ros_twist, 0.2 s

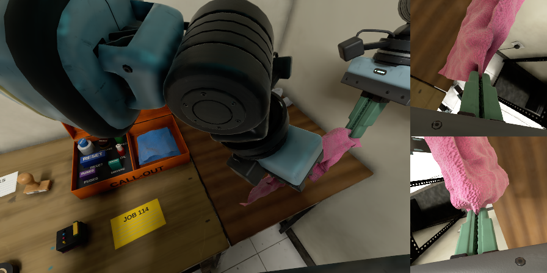R 401 -313 1055, -27 14 -95, 96 15 -25, 2. L 325 -135 1058, 6 -50 -87, -79 -56 27, 3. Base. Head -6 49. Camera 192 -8 1308, 66 -7 -75, -10 -100 0

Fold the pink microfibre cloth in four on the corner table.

right_twist: {linear: {x: -0.052, y: -0.031, z: -0.019}, angular: {x: 0.00, y: 0.04, z: -0.04}}
right_gripper: {position: 0.003}
left_twist: {linear: {x: -0.057, y: -0.024, z: -0.024}, angular: {x: -0.08, y: 0.09, z: -0.04}}
left_gripper: {position: 0.003}
cmd_vel: {linear: {x: 0.000, y: 0.000}, angular: {z: 0.00}}
head: {pan: 0.00, tilt: 0.00}
